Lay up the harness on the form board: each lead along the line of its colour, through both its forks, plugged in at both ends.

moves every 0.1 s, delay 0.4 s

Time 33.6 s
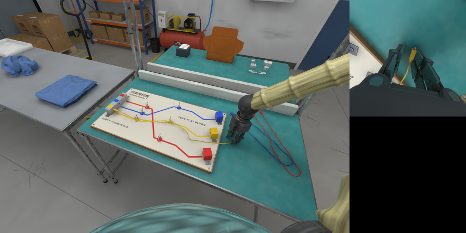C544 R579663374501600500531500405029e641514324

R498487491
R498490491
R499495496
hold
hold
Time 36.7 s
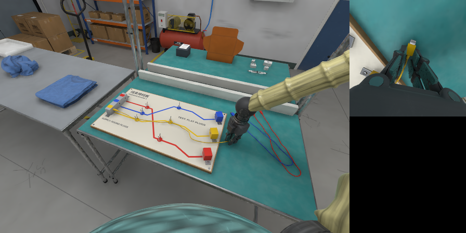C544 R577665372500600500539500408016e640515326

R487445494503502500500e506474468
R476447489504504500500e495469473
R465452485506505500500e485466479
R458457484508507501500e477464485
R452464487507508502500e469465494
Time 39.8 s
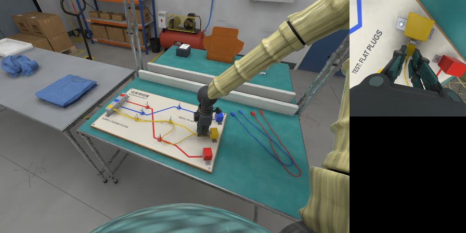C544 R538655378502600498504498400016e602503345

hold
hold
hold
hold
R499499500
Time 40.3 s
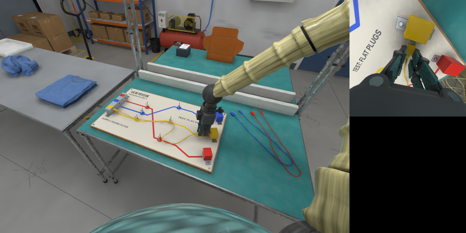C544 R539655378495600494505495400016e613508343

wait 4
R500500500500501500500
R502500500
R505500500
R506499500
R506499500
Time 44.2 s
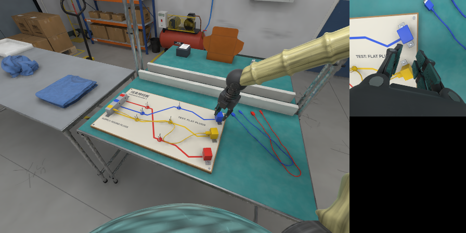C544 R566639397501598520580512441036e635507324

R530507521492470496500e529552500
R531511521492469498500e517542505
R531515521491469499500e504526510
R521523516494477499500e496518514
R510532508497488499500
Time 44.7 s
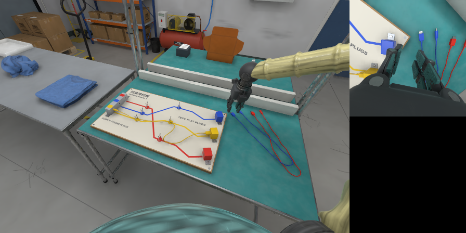C544 R586641411501599510600499505036e652529321

R503530502499495499500
R500519500
R499508500501500500500
R499502499
R499500499
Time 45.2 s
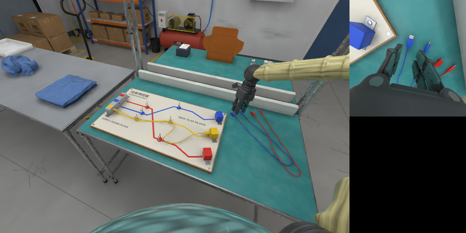C544 R596655418500600499592500539036e651539328

R499500500
hold
hold
R500499499
hold
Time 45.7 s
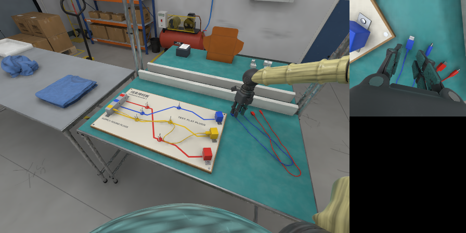C544 R596657418500600500592500539036e651540329

R499500500500500500495
R498503501
R498508501500501500500
R498513501
R498516502
R498514501
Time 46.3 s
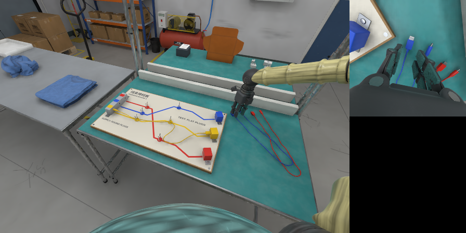C544 R596657418500600500592500539031e650540329

R499510500e500505502
Re502505500
R500501500500501500469
hold
hold
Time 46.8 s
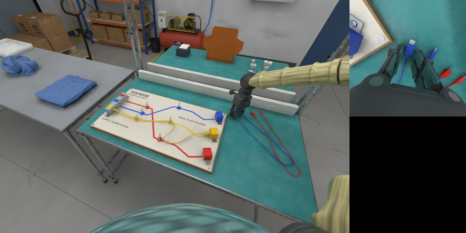C544 R595665419500600500592500538031e648543332

hold
hold
hold
R499493499
R499483499
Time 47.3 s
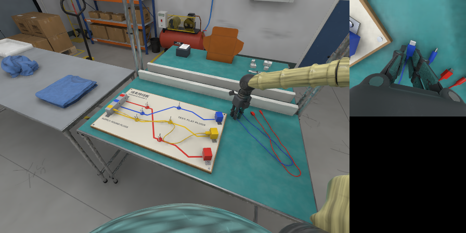C544 R595665419500600500593500537016e648543332

R498467498501501500500
R494455496502505500500
R483459491504517500500e504481486
R472470485505529500500e500480490
R467482482505535501500e487467497
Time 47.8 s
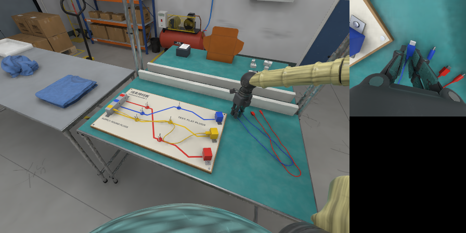C544 R595660419500600500593500537016e649542331

R466490482505536502500e470451505
R466496481503537503500e465453509
R463499479500539504500
R461504480497542505500
R459506486495544506500e465485521
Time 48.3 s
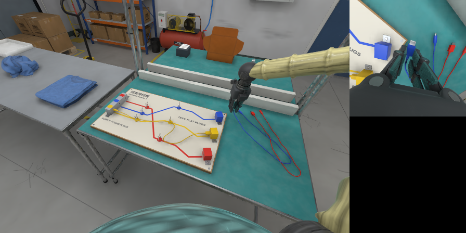C544 R581644411501599510599500486016e645523326

R456505494495545505500e463489523
R454503502495545504500
R456504508495543503500
R464514509496535502500
R477522509498525501500e469507522
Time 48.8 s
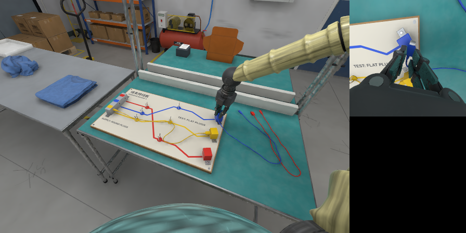C544 R560645403501600505558504419016e625510335

R499521508500514501500e492512512
R515514508e508511503
R517506506
R511502504
hold
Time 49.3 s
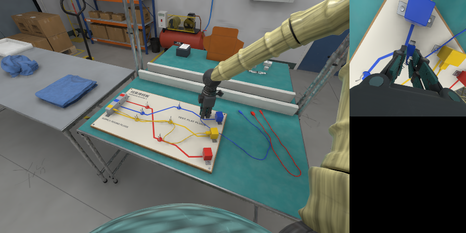C544 R545652407500600500506500400016e606509346

R501500500
hold
hold
hold
R500499499
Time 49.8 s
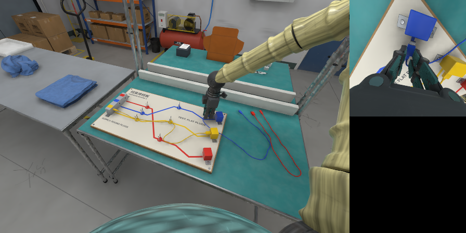C544 R550655409499600500504500400016e610512347

R502499499502499499500
R504500498504499499500
R504500498
R503499500
R504500501
R505500500500500499500
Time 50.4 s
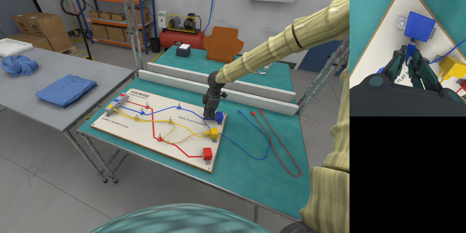C544 R551655409500600501505501400016e609511347

R506500500
R507500500
R508500500
R509500500
R508500500
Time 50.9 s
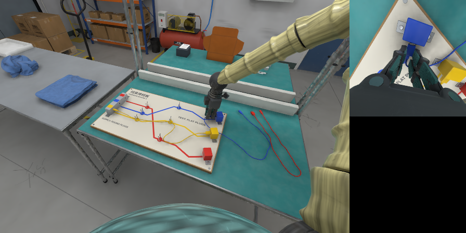C544 R553655409500600504505504400016e610510346

hold
R502500500
R500500500
hold
hold
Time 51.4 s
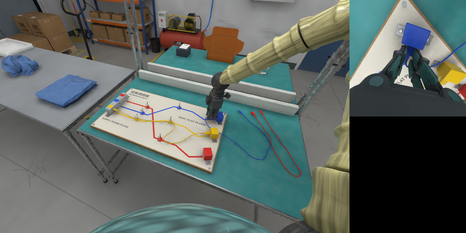C544 R555655409499600504505504400016e612511345

R501500499500500500513
R500500500
R499499500
hold
hold
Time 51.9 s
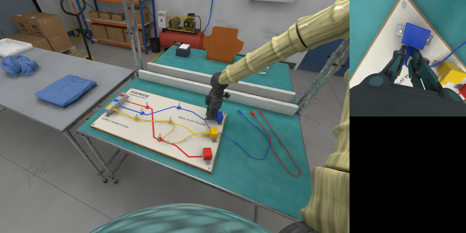C544 R555655409500600504505504400016e610510345

hold
hold
R501500500
R500499500500500500507
R500491499
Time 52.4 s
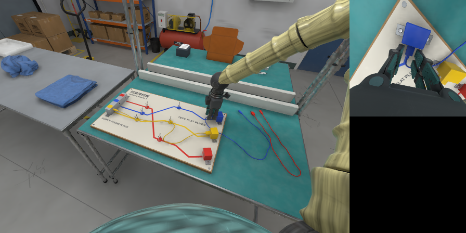C544 R554655409500600504505504400029e610510345

R501482500500502500500
R505473501501513500500e504483486
R511470502503527501500e500476483
R516477504504538502500e493474485
R519487505504544503500e485477489
R520494506504547504500e480479492
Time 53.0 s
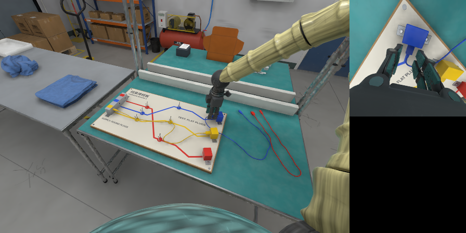C544 R555650409500600504501504400036e612506342

R520496507504547505500e476479495
R520497506505547505500e475481497
R520497505505547506500e474483497
R520497505504547507500e474485498
R521497506504547507500e475488499
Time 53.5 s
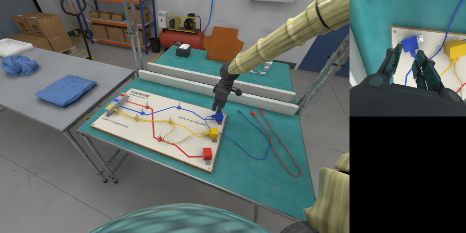C544 R565641412501599511430509429036e604493335

R521498506504547508500e477491500
R521498505503547509500
R521498506502546509500
R520500506501546508500
R520502505499547509500
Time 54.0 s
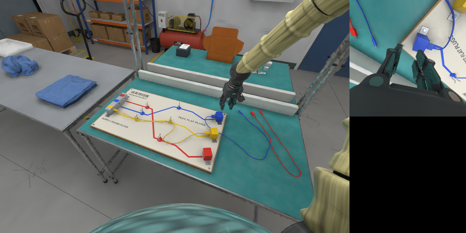C544 R577640415502598519401500512036e591486335

R520501505498547509500e493504507
R521501505498546509500
R521503504497546508500
R520503505496546507500
R519502506496547506500
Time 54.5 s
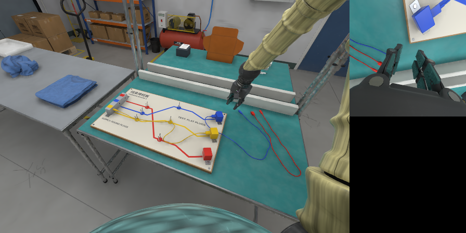C544 R588640418503598518449486585036e585486337

R520503504496547506500e483511514
R520504504495546505500e484514515
R521509505495546504500e481519519
R519514505495544503500e480523522
R513525504496532501500e489527522
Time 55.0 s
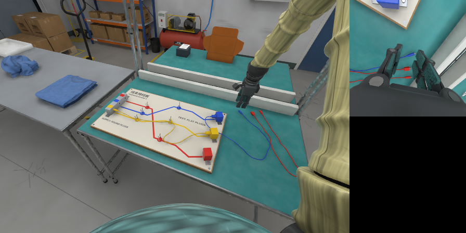C544 R599641421502600509537491592036e577491343

R507533502498519500500e497527519
R503528500
R501517500500502500500
R499507499
hold
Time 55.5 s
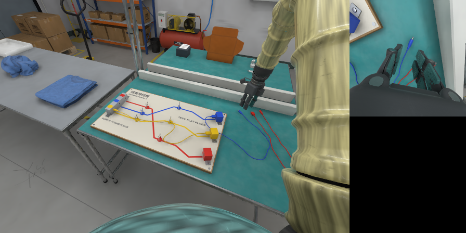C544 R609650423500600500591500543036e570504355

hold
hold
hold
R498503500500500500490
R497508501
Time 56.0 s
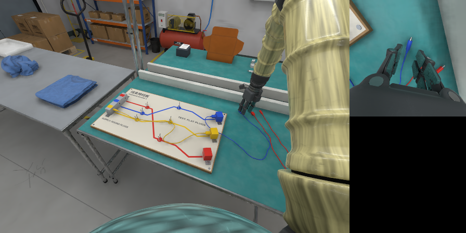C544 R609657424500600500592500538036e570507357

R497513501
R498515500
R499512500
R499507500
R499503500
hold
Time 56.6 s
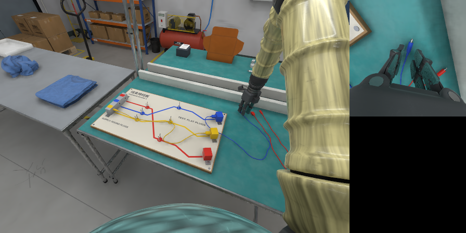C544 R608662424500600500592501538026e570511359

hold
R500499500501500500474
hold
hold
hold
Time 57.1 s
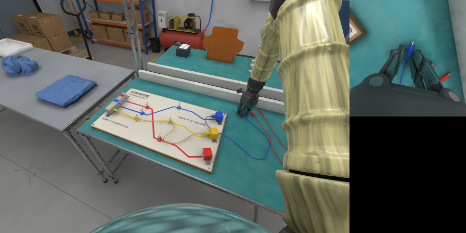C544 R608665424500600500592500538026e571512359

hold
hold
hold
Re507499498
R499500499e516497496
Re521497495
